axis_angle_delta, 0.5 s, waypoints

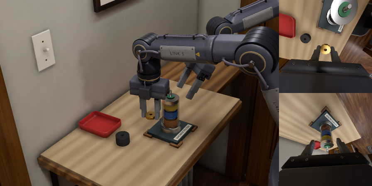R 478 68 1027, 36 35 -86, -69 72 1, 72. L 533 215 1005, -1 0 -100, -100 -10 1, 32. Camera 92 1058 1627, 43 -76 -50, -88 -47 -5

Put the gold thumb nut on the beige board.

right position: 1.2 1.9 -0.5; rotation: -0.04 0.05 -1.00 2.4; gripper: 7.2
left position: 1.1 5.9 -8.6; rotation: 0.00 -0.02 -1.00 11.8; gripper: 2.8
